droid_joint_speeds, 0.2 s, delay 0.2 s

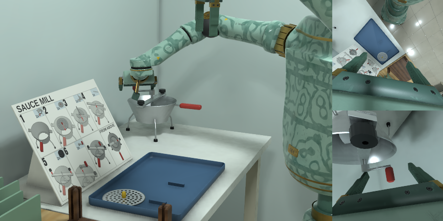R joints 112 54 -141 74 -155 101 -89, 481 -648 191, -8 -85 -52, 100 -8 -2, 110. L joints 138 1 -100 68 -89 122 -155, 409 -33 472, 0 0 -100, 0 100 0, 110. Torso joints 385. Base. Camera 841 1307 612, -23 -94 -25, -97 23 1

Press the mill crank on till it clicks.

[0.08, 0.08, 0.01, 0.14, -0.05, 0.02, 0.07, 0.00, 0.01, 0.05, 0.02, 0.08, 0.01, -0.02, 0.04, 0.00, 0.001, 0.000, 0.000, 0.00]
